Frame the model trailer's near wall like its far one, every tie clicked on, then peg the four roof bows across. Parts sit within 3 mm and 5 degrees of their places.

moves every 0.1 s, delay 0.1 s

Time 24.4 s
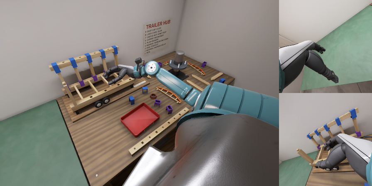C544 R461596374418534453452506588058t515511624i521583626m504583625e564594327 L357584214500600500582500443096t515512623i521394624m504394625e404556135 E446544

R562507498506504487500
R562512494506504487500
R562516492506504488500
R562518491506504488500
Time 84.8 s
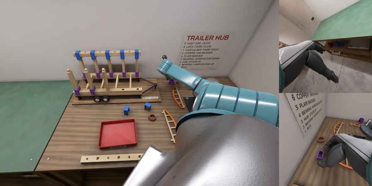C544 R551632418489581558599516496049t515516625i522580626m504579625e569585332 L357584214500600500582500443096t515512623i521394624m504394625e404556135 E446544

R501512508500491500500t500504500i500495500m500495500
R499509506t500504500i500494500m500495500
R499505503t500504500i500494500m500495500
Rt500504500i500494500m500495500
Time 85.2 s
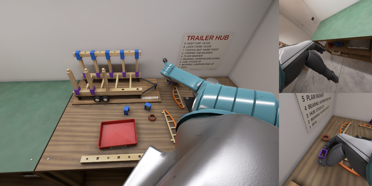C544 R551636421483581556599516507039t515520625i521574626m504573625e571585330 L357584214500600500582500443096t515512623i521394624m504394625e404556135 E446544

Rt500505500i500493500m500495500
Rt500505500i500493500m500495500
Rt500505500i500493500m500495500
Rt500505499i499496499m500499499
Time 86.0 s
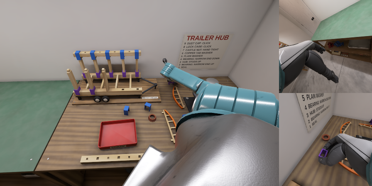C544 R551636421483581557599516507027t515525624i521567625m504568625e570585330 L357584214500600500582500443096t515512623i521394624m504394625e404556135 E446544

Ri499486496
hold
R500499500
R500494500
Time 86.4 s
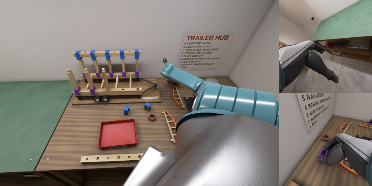C544 R551636421483581557599516506027t515525624i521566625m504567625e570585330 L357584214500600500582500443096t515512623i521394624m504394625e404556135 E446544

R499487500
R497476499500499500500e507488503
R491466497499496499500
R479464493497490497500
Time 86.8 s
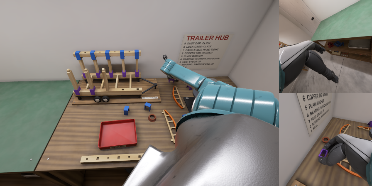C544 R550629421483581556598516508027t515525624i521566625m504567625e572583331 L357584214500600500582500443096t515512623i521394624m504394625e404557135 E446544

R466467488496484494500
R455470484495479492500e502483510
R450472483495477492500e498479514
R448473483494476493500e494478516
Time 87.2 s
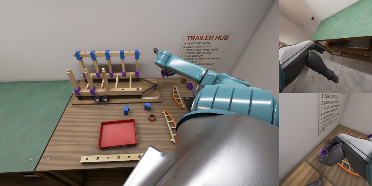C544 R532614414477586545593506535027t515525624i521566625m504567625e574574335 L357584214500600500582500443096t515512623i521394624m504394625e404556135 E446544

R447473484494477493500e489476519
R447474486494478494500
R449475489494479495500
R448475490494479496500t500519495
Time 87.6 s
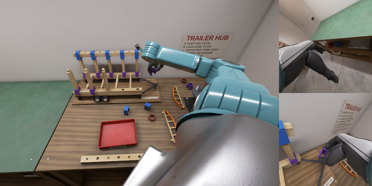C544 R510603407474592529578502563027t515525624i521566625m504567625e567565343 L357584214500600500582500443096t515512623i521394624m504394625e404557135 E446544

R446474489494478496500
R445473488495478499500
R445472488495478502500
R447473487496478504500
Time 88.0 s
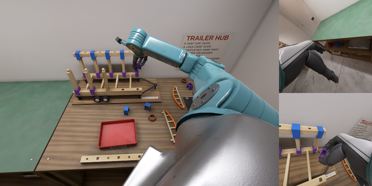C544 R489593402471594515558505582027t514525624i521566625m504568625e556568348 L357584214500600500582500443096t515512623i521394624m504394625e404557135 E446544

R447473485496478506500
R449473482497477509500
R452473479498477512500
R457476476500477515500
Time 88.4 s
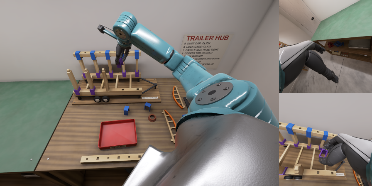C544 R464580393457590496522514596027t514525624i521566625m504568625e540570351 L357584214500600500582500443096t515512623i521394624m504394625e404557135 E446544

R462480476501479516500
R472491481501484513500
R483503489500491508500
R493510495499496504500
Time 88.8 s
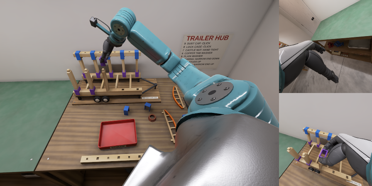C544 R452575384445582486497515599027t514525624i521566625m504568625e538573350 L357584214500600500582500443096t515512623i521394624m504394625e404556135 E446544

R498509499
R500506500
hold
hold
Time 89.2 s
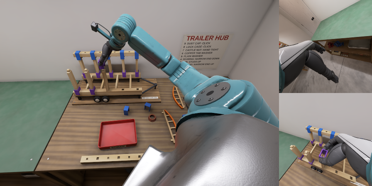C544 R451578384443581484495516599027t514525624i521566625m504568625e539575349 L357584214500600500582500443096t515512623i521394624m504394625e404556135 E446544

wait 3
Rt502519495i500487496
hold
hold
R500500500502500500500
R501501499504499499500
R501503499505499499500
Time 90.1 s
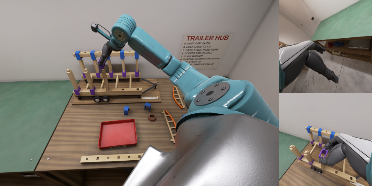C544 R451578384443581486495514599027t514525624i521566625m504568625e539575349 L357584214500600500582500443096t515512623i521394624m504394625e404556135 E446544

R500505500
R500506500
R500505500
R500505500
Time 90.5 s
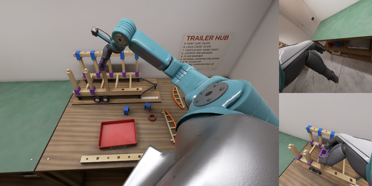C544 R451581384444582488494510599027t514525624i521566625m504568625e541576348 L357584214500600500582500443096t515512623i521394624m504394625e404556135 E446544

R500505500
R500505500e503499500
R500505500
R500505500
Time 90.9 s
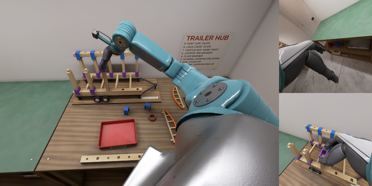C544 R451583384444582488494510599027t514525624i521566625m504568625e542576348 L357584214500600500582500443096t515512623i521394624m504394625e404556135 E446544

R500505500
R500504500
hold
R500501500
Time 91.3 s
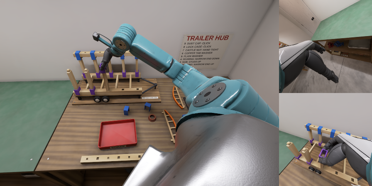C544 R451584384444582488494510599027t514525624i521566625m504568625e543577348 L357584214500600500582500443096t515512623i521394624m504394625e404556135 E446544

hold
Rt503519495
R500501499
R500505499
R499510500
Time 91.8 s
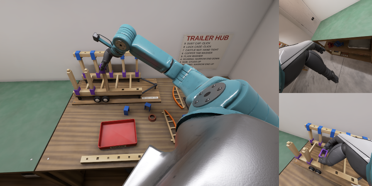C544 R451585383444582488494510599027t515525624i521566625m504567625e543577347 L357584214500600500582500443096t515512623i521394624m504394625e404556135 E446544

R499516500500501500500
R500525500
R500535499
R500542500
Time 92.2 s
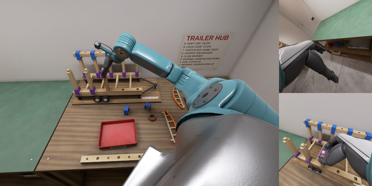C544 R451594384444582489495510599027t515525624i521566625m504567625e544580346 L357584214500600500582500443096t515512623i521394624m504394625e404556135 E446544

R500545500
R500543500
R500537500e504510492
R500528500
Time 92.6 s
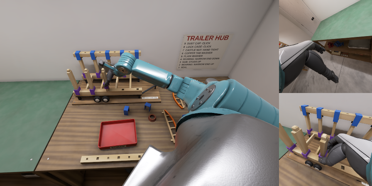C544 R451612383444582489495511599027t515525624i521566625m504567625e547586341 L357584214500600500582500443096t515512623i521394624m504394625e404556135 E446544

R500519500
R500511500
R500505500
hold
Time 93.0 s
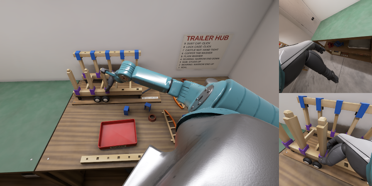C544 R451619383444582489495510599027t515525624i521566625m504567625e547589339 L356584214500600500582500443096t515512623i521394624m504394625e404556135 E446544

R500500500500500499500
hold
hold
hold
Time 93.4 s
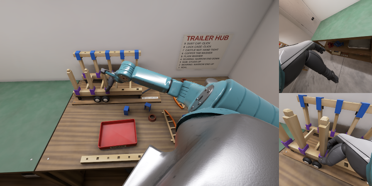C544 R451619383445583489495510599027t515525624i521566625m504567625e547589339 L357584214500600500582500443096t515512623i521394624m504394625e404556135 E446544

hold
R500501500t502529490i499481493m501490496
R501503500t505544479i499470487m501484493
R501505500t506549474i498466484m501482492
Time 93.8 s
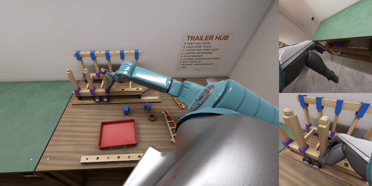C544 R451620383445583489495510599026t515526624i521566625m504567625e547589339 L357584214500600500582500443096t515512623i521394624m504394625e404556135 E446544

R501506500t507549473i499465483m501481491
R500507500m501481492
R500509500
R500511500
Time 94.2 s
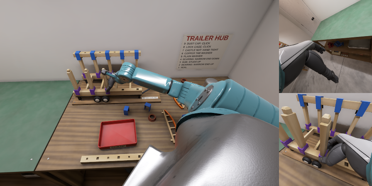C544 R451620384444582489495510599025t516526624i522566625m505567625e547589339 L356584214500600500582500443096t515512623i521394624m504394625e403557136 E446544

R500513500
R500515500499500499500
R499517500
R499519499
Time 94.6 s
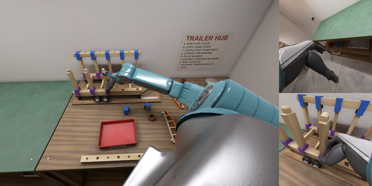C544 R451621384443581489495509599025t516526624i522565625m505566625e547590339 L356584214500600500582500443096t515512623i521394624m504394625e403557136 E446544

R499521499499500498500
R499523499
R499526499
R499528499t505550472m499484493
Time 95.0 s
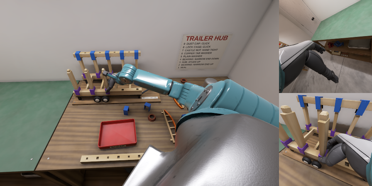C544 R451621385442581490494508599025t517525624i523564625m505565624e548590339 L356584214500600500582500443096t515512623i521394624m504394625e403557136 E446544

R499502502499500500500
R499501502499500499500
hold
Rt507552472i498469485
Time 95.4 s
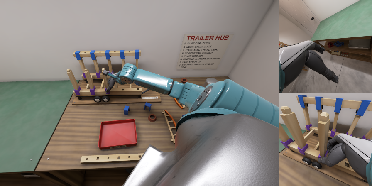C544 R451621384442581490494508599025t515524624i522563625m503564624e548590338 L356584214500600500582500443096t515512623i521394624m504394625e403557136 E446544

hold
hold
R500503501t504532489i500482493m501491497
Rt501503500i501498500m500499500
R500502501t500499500i501501500m500501500
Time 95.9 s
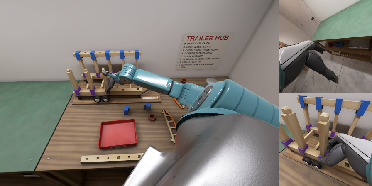C544 R451621384442581490494508599026t515523624i521564625m504565624e548590338 L356584214500600500582500443096t515512623i521394624m504394625e403556136 E446544

Rt500499500i500502500m500502500
Rt500500499i500502500m500502500
R501500501t500499499i500503500m500503500
R505493501t500494499i500508500m500508500
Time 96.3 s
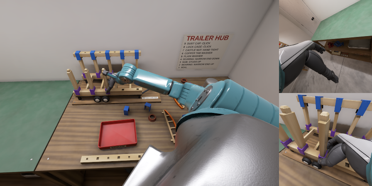C544 R451621384442581490494509599031t515521624i522566625m503567624e548590338 L357584214500600500582500443096t515512623i521394624m504394625e404556135 E446544

R510486502t500490500i500513501m500513501
R513483502t500493500i500510500m500510501
R512483502t500498501i500506500
R507490501m501501500 L500501500
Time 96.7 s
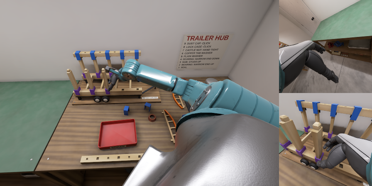C544 R456615385442581490494509599051t515512624i522578625m503579625e553586340 L356584214500600500582500443096t515512623i521394624m504394625e403556135 E446544

Rt500502500
R500500500
Rt500501500
R501499500t500499500i500501500m500501500
R508496498499499501500
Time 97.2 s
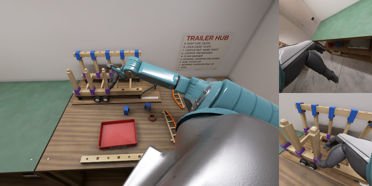C544 R456614385442581490494509599050t515514624i522579625m504579625e554585340 L357584214500600500582500443096t515512623i521394624m504394625e404557135 E446544

R517492495497498501500
R530488492495498501500m500501500
R539484489494497501500
R542480486493495502500e540480486
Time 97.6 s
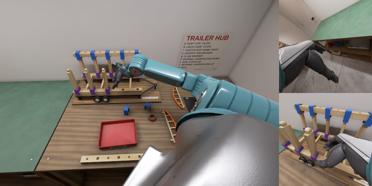C544 R464611383442580485492512599052t515513624i522580625m504580625e562580340 L357584214500600500582500443096t515512623i521394624m504394625e404556135 E446544

R543479485492495502500e533498477
R547479485492496501500e529509471
R552477484491495501500
R556475483491494502500
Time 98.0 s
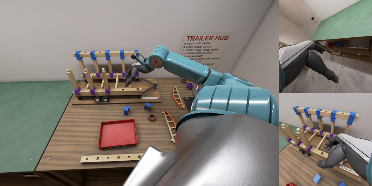C544 R485600376441576472485524596052t515513624i522580625m504580625e580578328 L357584214500600500582500443096t515512623i521394624m504394625e404557135 E446544

R559476482492495501500
R560477481494496500500
R561480481497498498500
R562483480500500496500e518501467
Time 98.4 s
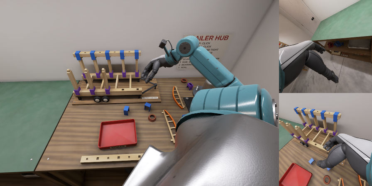C544 R510590368442572462479532592052t515513624i522580625m504580625e587583314 L357584214500600500582500443096t515512623i521394624m504394625e404556135 E446544

R562484479502501494500e519498466
R562484479503501494500
R562485479503502494500
R563486479503502494500e511497469
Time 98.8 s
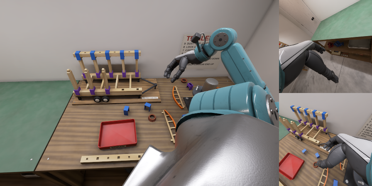C544 R532583361446577465482530594052t515513624i522580625m504580625e592582304 L356584214500600500582500443096t515512623i521394624m504394625e404557135 E446544

R563487478503502494500e513492468
R562490478503502494500e511492469
R562498478504502492500e507496467
R562506478506503491500e506493457
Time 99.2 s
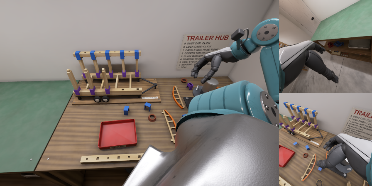C544 R562577351453584472488525596052t515513624i522580625m504580625e598580287 L357584214500600500582500443096t515512623i521394624m504394625e404556135 E446544

R561512477507504490500e503495453
R561515476508504489500
R560517477508504489500
R559518477507504489500
